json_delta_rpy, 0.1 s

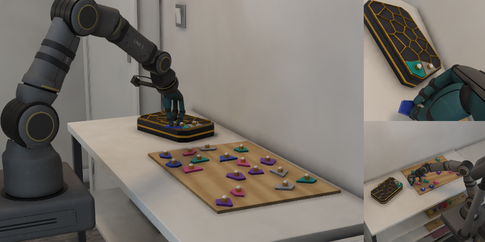R 500 252 84, -3 -1 -100, 81 58 -2, 6, tips 12 30 105, 17 47 105, 3 50 105. Base. Camera -122 -1334 513, 37 90 -24, 92 -38 -1

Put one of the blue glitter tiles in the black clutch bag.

{"arm": {"position": {"x": 4.7, "y": 22.9, "z": -0.3}, "rotation": {"roll": -0.2, "pitch": 0.0, "yaw": -6.7}, "grip": 0.00}}
